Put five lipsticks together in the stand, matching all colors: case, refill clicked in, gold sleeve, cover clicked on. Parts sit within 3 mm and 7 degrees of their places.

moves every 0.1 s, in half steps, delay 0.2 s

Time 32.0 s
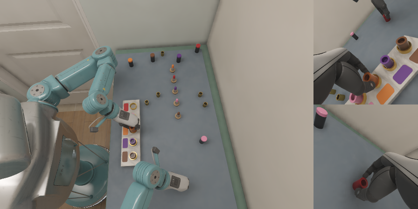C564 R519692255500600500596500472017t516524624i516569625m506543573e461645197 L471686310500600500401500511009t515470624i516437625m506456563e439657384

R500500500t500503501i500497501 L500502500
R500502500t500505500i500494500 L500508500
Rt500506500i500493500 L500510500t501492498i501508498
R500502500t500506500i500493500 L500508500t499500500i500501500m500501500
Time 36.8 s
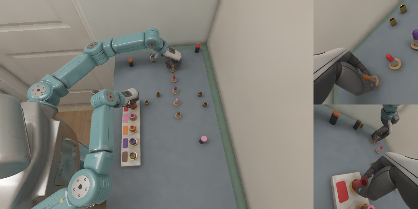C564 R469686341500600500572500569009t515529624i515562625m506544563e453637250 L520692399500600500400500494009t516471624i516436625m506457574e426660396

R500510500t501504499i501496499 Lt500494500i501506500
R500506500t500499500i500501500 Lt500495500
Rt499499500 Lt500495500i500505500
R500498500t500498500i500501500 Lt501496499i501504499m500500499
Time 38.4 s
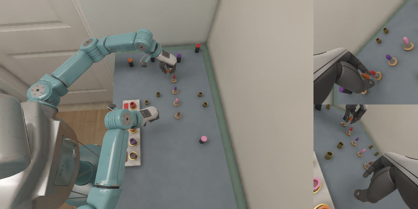C564 R495676310500600500586499551023t515521624i515573626m506543574e460633225 L510678376501600501400501504001t515465624i517441625m507456566e422657399

R568494420498518500500 L455490400498514502500
R570494420500518500500 L457488400498514500500m500499498
R569496418500518500500 L457488402500512500500
R568496420500518500500 L457490402500512502500
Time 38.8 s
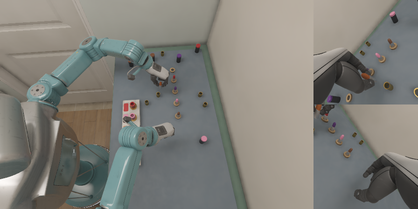C564 R507675295500600500591500541023t515521624i515573626m506544574e460633217 L502676358501600500401501513001t515465624i517441625m507456564e422656399

R568498420500518500500 L457490402498514502500
R570498420500518500500 L455490402498514500500e530486477
R570498420500518498500 L455492402500514500500e533484472
R570500420500516498500 L455492402500514500500e540484463
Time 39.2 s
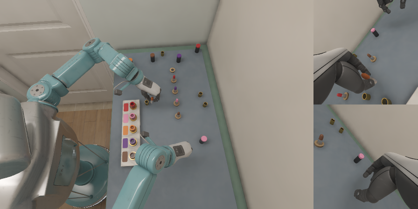C564 R522674278500600500596500528023t515521624i515573626m506544574e461635209 L492674337500600500402500522002t515465624i517441625m507455562e427655396

R570502420498516500500 L457494402500512502500
R568506420498518500500 L457494402498512502500
R562506427500516498500 L457494402498514500500
R553508436500514498500 L455494402500514500500
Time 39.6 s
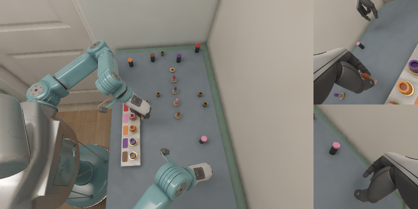C564 R537674260499600500599501516023t515521624i515573626m506544574e461637206 L483672316500600501405500531002t515465624i517441625m507455562e435652389

R538516458500510498500 L457494402500514500500
R521522475500506500500 L457494402500512500500
R509516489 L455496402498512500500e538476423
L455498402498514500500e533476418
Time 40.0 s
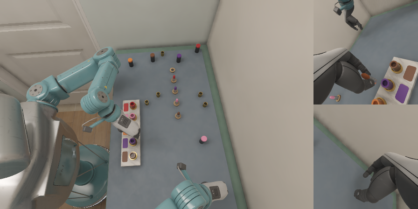C564 R547677248500600500600500507023t515521624i515573626m506544574e462639207 L473671295501600501409500541002t515465624i517441625m507455562e445649376

R500500502 L455498402498514502500e529478416
L457498402500514502500
L457498400500514500500
L455502402498512498500
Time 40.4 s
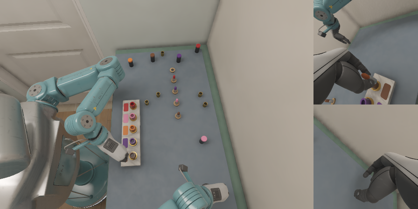C564 R547678248500600500600500506023t515521624i515573626m506544574e462640207 L463670274500600500413500549002t515465624i517441625m507455562e452644358

R500500500 L458506410498512500500
L465508421500510500500
L476514444500508500500
L486518467
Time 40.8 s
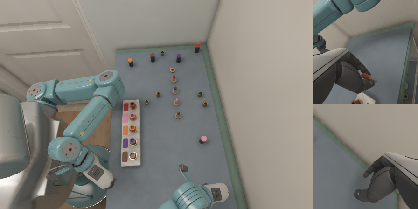C564 R547678248500600500600500506023t515521624i515573626m506544574e462640207 L454671254500600500418500557002t515465624i517441625m507455562e455641338

L495514489498502500500
L498504496
hold
hold
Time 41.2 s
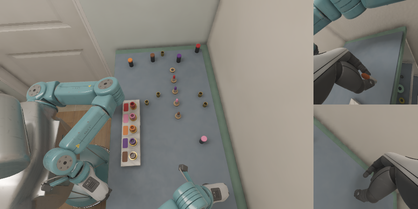C564 R547678248500600500600500506023t515521624i515573626m506544574e462640207 L451674248500600500419500559002t515465624i517441625m507455562e455642330

hold
Lt503485495 B502501507
B506502520
B510503535
B514503548
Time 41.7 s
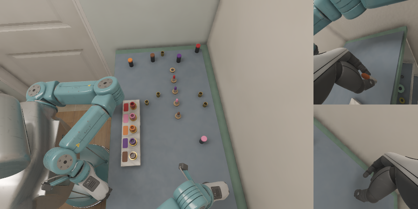C564 R549678253500600500600500509023t515521624i515573626m506544574e465640210 L453674251500600500418500557002t516465624i517441625m507455562e455642333

B517504558
B519505565
B520505570
B520505571
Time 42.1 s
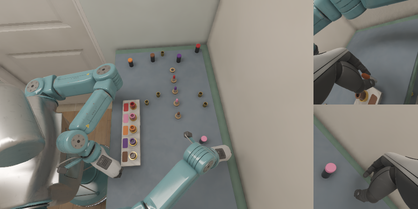C564 R556678283500600500597500523023t515521624i515573626m506544574e476640226 L461674267500600500410500545002t516465624i517441625m507455562e452642347

B520505570
B519505565
B517504558
B514503547
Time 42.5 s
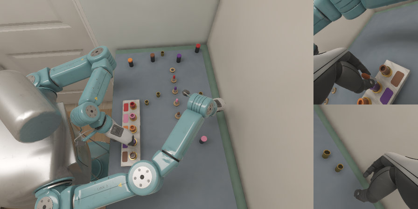C564 R558678330500600500590500544023t515521624i515573626m506544574e492640257 L469674294500600500403500524002t516465624i517441625m507455562e443642369

B510503535
B506502522
hold
L500500498
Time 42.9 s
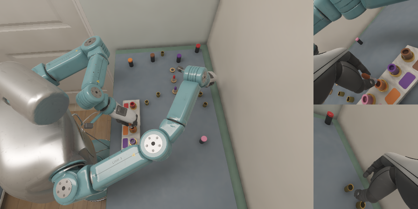C564 R554678359500600500583500555023t515521624i515573626m506544574e500640280 L471674311500600500401500511002t516465624i517441625m507455562e433642384

hold
hold
hold
hold
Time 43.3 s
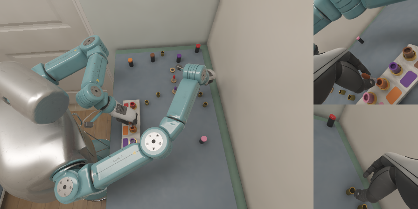C564 R553678360500600500583500556023t515521624i515573626m506544574e500640282 L470674311500600500401500511002t516465624i517441625m507455562e432642385

hold
R502500498500506500500 L502500496
R504502496500514500500 L503500494500502500500e498484496
R505520493500522500500 L503512494e494480503
R505540491500524500500 L502524498e496490502
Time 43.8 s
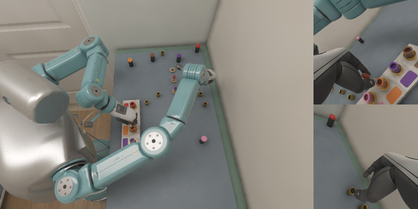C564 R553678360500600500584500554023t515521624i515573626m506544574e500640282 L470674311500600500401500510002t516465624i517441625m507455562e432642384

R505552493500518500500 L502520500e500504502
R504544496500510500500
R500524498
hold
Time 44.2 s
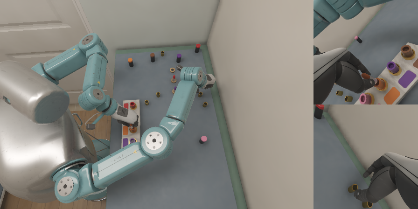C564 R555685358500600500591500541023t515521624i515573626m506544574e501643282 L471677310500600500401500511002t516465624i517441625m507455562e432640385

R500502500
hold
R500502500
R500508500 L498504500500500498500
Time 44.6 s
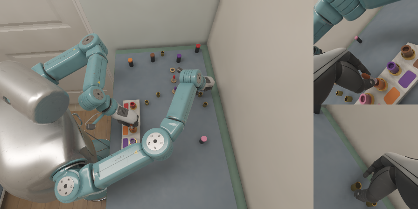C564 R554688358500600500592500540023t515521624i515573626m506544574e501644282 L471677310500600500401500511002t516465624i517441625m507455562e432640385

R500516498t500502500i500496500 L496510502
R500520498i500496499 L498510502500500498500
R500522500t500507499i500492498m500500499 L500510500
R500518500t500503500i500498500m500500501 L500510500
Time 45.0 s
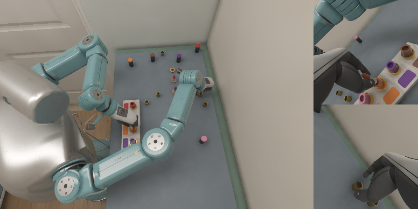C564 R554690358500600500592500540023t515521624i515573626m506544574e501645281 L471678311501600500401501511002t516465624i517441625m507455562e432640385

R500514500t500504499i500496499m500500499 L500510500
Rt500499501i500502501m500500501
hold
hold
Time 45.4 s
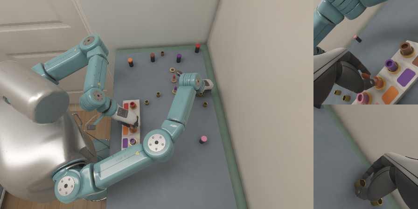C564 R555694358500600500592500540015t515525624i516568625m506543574e502647281 L471680311502600500401501511002t516465624i517441625m507455562e432642386

L500504500t502477491i503522490m500500501
L500510500t502473489i504526488
L500514500i503527487
L500514500t505474489
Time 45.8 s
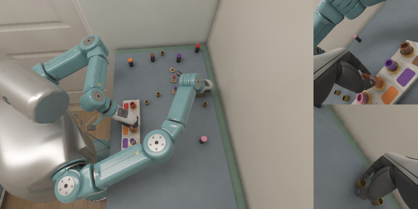C564 R555694358500600500592500540017t515524625i516569625m506543574e502647281 L471681311502600500401502511001t516465624i518442625m507455563e432642386

L498514500t507480492i502520491m500500499
L500518502t507478492i502521491
L500522502t507476491i501524489
L500520500t505476490
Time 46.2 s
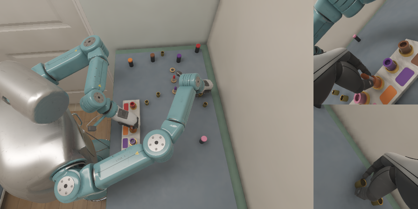C564 R554694358500600500592500540017t515524625i516569625m506543574e502647281 L471682310502600500401502511000t513464624i520442625m507455563e432643386

Lt504482492i497511494
L505518508t508481492i501512494
hold
Lt509481491
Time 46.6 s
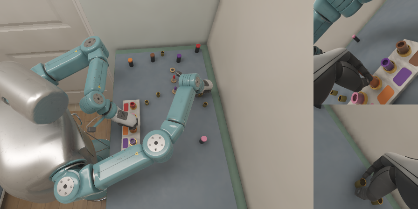C564 R554694357500600500592500540017t515524625i516569625m506543574e502647281 L470683310503600499401503512000t509456621i519457620m507455563e432644386

Lt509481492
R502502502 L500512504t508484494i501507496
L498504500t508486495i501506497
L494498497t508487496i500504498
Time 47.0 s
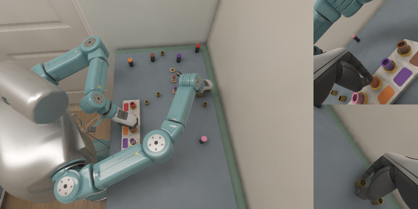C564 R554694358500600500592500540017t515524625i516569625m506543574e502647281 L470683310503600499401503512000t509456621i519458620m507455563e432644386

L492492497t508488496
L490484497t509489497i501504498e496478498
L490478499t508490497e492466499
L492472499t508491497i501505498e490458497
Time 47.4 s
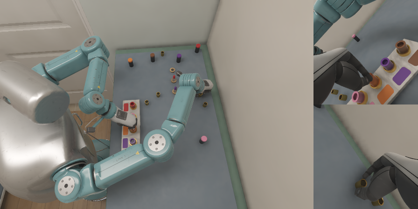C564 R555694358500600500592500540017t515524625i516569625m506543574e502647281 L469682309502600500401502511000t508454621i518456621m507455562e432641385

L498480500e492470499
Le496488500
hold
L500500500
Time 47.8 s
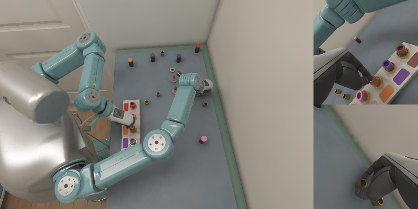C564 R554694358500600500592500540017t515524625i516569625m506543574e502647281 L468678309502600500401502511000t508454621i518455622m507455562e431636385

hold
hold
hold
Lt507500500i500498501m500499498
Lt506504502i499493503m500499500
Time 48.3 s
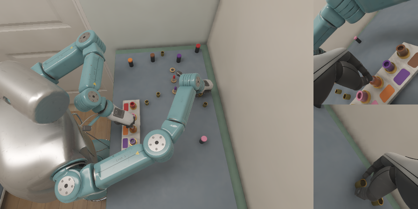C564 R555694358500600500592500540017t515524625i516569625m506543574e502647281 L468678309502600500401502511000t508454621i518455622m507455562e431635385

Li500493503m500501503
Lt506503501m500501505
hold
Lt505502500m500500503
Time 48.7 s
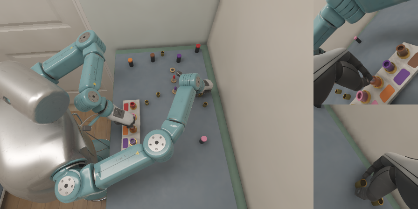C564 R554694358500600500592500540017t515524625i516569625m506543574e502647281 L468678309502600500401502511000t508457622i518453623m507455563e431635385

hold
Li500495502m500501502
hold
Lt502506501i500497501m500501507
